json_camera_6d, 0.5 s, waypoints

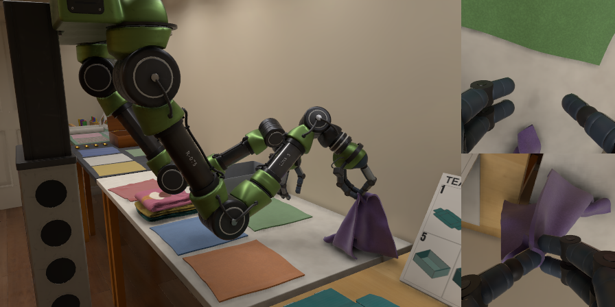R 356 108 1062, 35 86 37, -78 4 63, 0, tips 0 -6 140, 12 8 144, -12 8 144. L 209 133 1315, 10 96 25, 77 -23 59, 44, tips 0 31 145, 12 -30 147, -12 -29 147. Base. Camera 538, -3 -98 -21
{"right": {"position": [0.356, 0.108, 1.062], "rotation": [-0.527, 0.507, -0.683, -0.776, 0.040, 0.629], "gripper": 0.000, "thumb": [0.000, -0.006, 0.140], "index": [0.012, 0.008, 0.144], "middle": [-0.012, 0.008, 0.144]}, "left": {"position": [0.209, 0.133, 1.315], "rotation": [-0.628, -0.130, 0.768, 0.772, -0.234, 0.591], "gripper": 0.044, "thumb": [0.000, 0.031, 0.145], "index": [0.012, -0.030, 0.147], "middle": [-0.012, -0.029, 0.147]}, "base": [0.000, 0.000, 0.000]}

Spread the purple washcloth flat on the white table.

{"right": {"position": [0.356, 0.108, 1.062], "rotation": [-0.527, 0.506, -0.683, -0.777, 0.040, 0.629], "gripper": 0.000, "thumb": [0.000, 0.014, 0.129], "index": [0.012, -0.009, 0.135], "middle": [-0.012, -0.012, 0.134]}, "left": {"position": [0.210, 0.133, 1.316], "rotation": [-0.628, -0.130, 0.768, 0.772, -0.234, 0.591], "gripper": 0.044, "thumb": [0.000, 0.031, 0.145], "index": [0.012, -0.030, 0.147], "middle": [-0.012, -0.029, 0.147]}, "base": [0.000, 0.000, 0.000]}
